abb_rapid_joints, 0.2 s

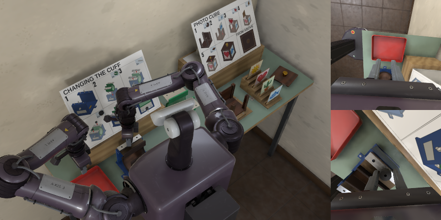R joints 92 21 -110 88 -71 2 104, 489 -78 144, 0 -1 -100, 80 -60 0, 36. L joints 133 44 -130 125 -67 19 78, 398 191 285, 0 0 -100, 100 5 0, 26. Torso joints 820. Base. Camera -400 411 1572, 50 -39 -77, -59 -80 2
T_ROB_R: MoveAbsJ [91.6,21.1,-109.7,88.4,-71.1,1.8,104.3], vmax, fine, tool0;
T_ROB_R: g_MoveTo 35.7;
T_ROB_L: MoveAbsJ [132.8,44.0,-129.7,125.5,-66.9,19.3,77.8], vmax, fine, tool0;
T_ROB_L: g_MoveTo 25.8;
Set_torso [819.9];
Set_base [0.0,0.0,0.0];

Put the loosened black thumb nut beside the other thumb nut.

T_ROB_R: MoveAbsJ [90.8,21.3,-108.9,87.9,-71.7,1.3,119.3], vmax, fine, tool0;
T_ROB_R: g_MoveTo 21.7;
T_ROB_L: MoveAbsJ [132.5,43.9,-129.8,125.5,-66.7,19.0,77.8], vmax, fine, tool0;
Set_torso [821.5];
Set_base [0.1,-0.1,0.0];
